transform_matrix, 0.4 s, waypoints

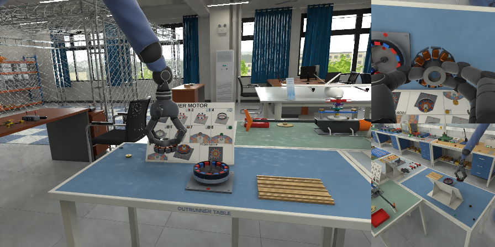R 125 -905 145, 0 1 -100, 59 81 1, 29, tips 0 -27 159, 15 25 160, -15 25 161. Base. Camera -763 -633 441, 90 -36 -23, -38 -92 -4
matrix: -0.808 0.589 0.000 0.125 0.589 0.808 0.011 -0.905 0.006 0.008 -1.000 0.145; gripper: 0.029; thumb: 0.000 -0.027 0.159; index: 0.015 0.025 0.160; middle: -0.015 0.025 0.161
base: 0.000 0.000 0.000

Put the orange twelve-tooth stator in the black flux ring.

matrix: -0.808 0.590 -0.003 0.045 0.590 0.808 0.000 -1.050 0.003 -0.001 -1.000 0.138; gripper: 0.014; thumb: 0.000 -0.015 0.153; index: 0.015 0.014 0.154; middle: -0.015 0.014 0.156
